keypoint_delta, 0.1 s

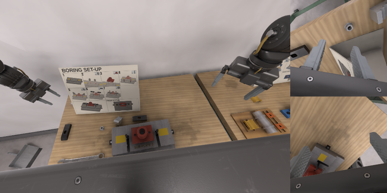R 337 330 255, 0 100 0, 84 0 -55, 110. L -529 514 327, 18 98 9, 46 -16 87, 48. Base. Camera 643, 0 83 56, 100 0 0

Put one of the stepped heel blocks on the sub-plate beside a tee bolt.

R500500500 L488513533491503500512498490 B500500500
